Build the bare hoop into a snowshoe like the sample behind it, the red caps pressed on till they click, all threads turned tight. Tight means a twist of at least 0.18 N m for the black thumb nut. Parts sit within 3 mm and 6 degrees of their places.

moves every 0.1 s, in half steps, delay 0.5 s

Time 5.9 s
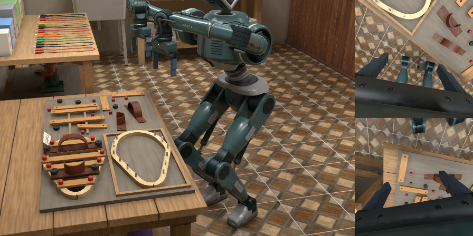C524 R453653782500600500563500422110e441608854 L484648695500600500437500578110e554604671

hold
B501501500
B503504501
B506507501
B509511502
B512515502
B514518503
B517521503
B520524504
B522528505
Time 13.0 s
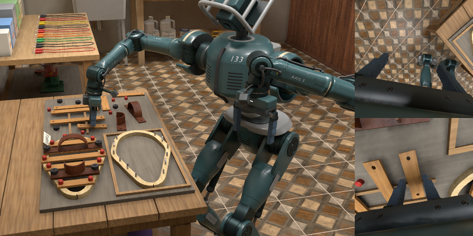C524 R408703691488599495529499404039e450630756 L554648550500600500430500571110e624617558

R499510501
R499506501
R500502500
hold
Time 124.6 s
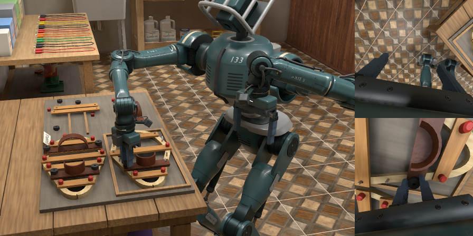C524 R453700601500600500547500412025e444630673 L554648550500600500430500571110e625617559

R499500501501622499500e502494496
R500500500503620497500
R501500501503620497500
R501500501503620497500
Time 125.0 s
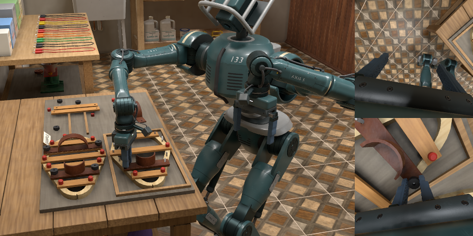C524 R453700601500600499461499408025e444629673 L554648550500600500430500571110e625617559

R501500501503620497500e503490495
R503500500503622497500
R503500500501620499500
R503500500500620497500
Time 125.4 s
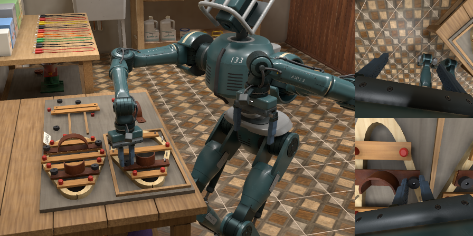C524 R453700601499600499404499473025e444628673 L554648550500600500430500571110e624617559

R501500501500620497500
R500500500500620497500
R501500499500618497500
R501500499501620499500
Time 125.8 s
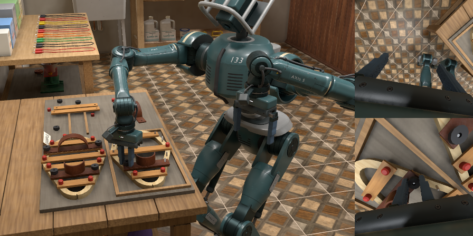C524 R453700601499600500419499559025e445626672 L554648550500600500430500571110e624617559

R501500499501620499500e503488497
R500500500501622499500
R500500500501616499500
R500500500501596499500
